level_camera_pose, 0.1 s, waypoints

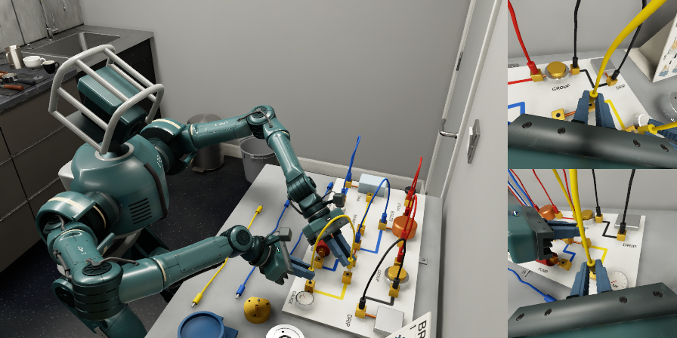R 116 765 728, 81 57 11, 14 0 -99, 12. L 219 764 766, 51 57 -65, -79 0 -62, 12. Base. Camera 844, -1 54 84, 100 2 0
R529691432581557511514500401012 L555691441551557435421500438012 B500500500

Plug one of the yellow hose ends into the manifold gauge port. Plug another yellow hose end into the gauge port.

R529694433581558512515500401000 L554694441550558436422500438000
